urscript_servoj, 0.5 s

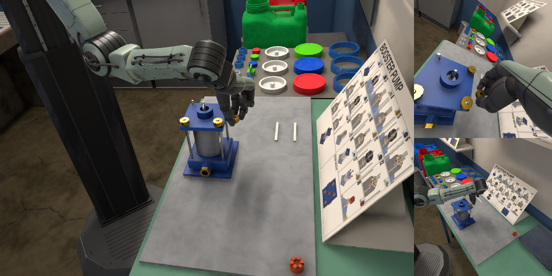R joints -26 25 78 38 -102 -86, 493 339 994, 1 1 -100, -50 87 0, 16, tips 19 39 148, 31 75 150, 8 72 149, -14 52 67. Torso joints 825. Base. Camera 1186 -53 1548, -73 31 -61, 48 87 -13
servoj([-0.4574, 0.4312, 1.3592, 0.6616, -1.7769, -1.4958])
rq_move(220)
set_thumb([0.019, 0.039, 0.148])
set_index([0.031, 0.075, 0.150])
set_middle([0.008, 0.072, 0.149])
set_ring([-0.014, 0.052, 0.067])
set_torso([0.825])
set_base([0.000, 0.000, 0.0000])

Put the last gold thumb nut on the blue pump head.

servoj([-0.4596, 0.2594, 1.8221, 0.7019, -1.9516, -1.2144])
rq_move(253)
set_thumb([0.023, 0.062, 0.140])
set_index([0.029, 0.060, 0.146])
set_middle([0.008, 0.064, 0.145])
set_ring([-0.014, 0.051, 0.068])
set_base([0.000, 0.000, -0.0004])
